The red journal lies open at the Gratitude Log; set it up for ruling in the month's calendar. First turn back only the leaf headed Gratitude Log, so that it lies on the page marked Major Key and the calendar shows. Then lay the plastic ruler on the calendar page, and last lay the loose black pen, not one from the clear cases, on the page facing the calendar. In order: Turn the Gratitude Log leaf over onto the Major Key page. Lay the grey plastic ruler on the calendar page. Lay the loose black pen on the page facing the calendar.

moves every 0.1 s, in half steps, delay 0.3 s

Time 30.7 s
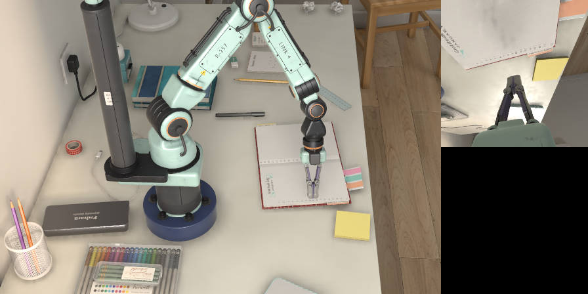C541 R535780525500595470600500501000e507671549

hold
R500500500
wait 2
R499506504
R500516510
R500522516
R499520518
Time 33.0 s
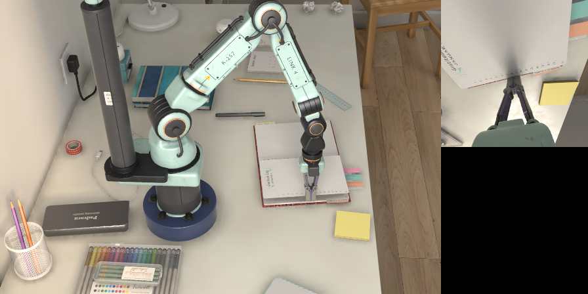C541 R535785532500600498600500502000e510671540

R499452518526500500500
R500456526528500500500
R498458536530500501500
R500458553526500500500
R500452569520500501500
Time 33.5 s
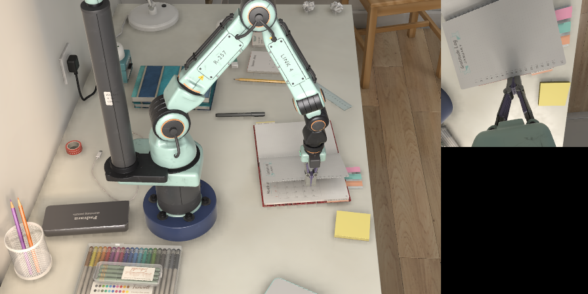C541 R535775535500599516600500502000e504665533

R499448583508500501500
R500448593496500501500
R499456601482500499500
R498468605472500500500
R498482605466500499500
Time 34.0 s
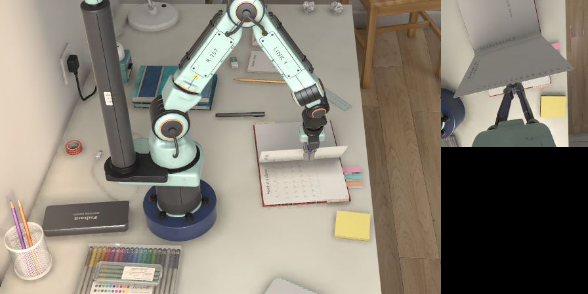C541 R534764549499595530600500502000e497660534

R499494599466500499500
R499506587472500500500
R499514573478500499500
R498514550486500500500
R500510528
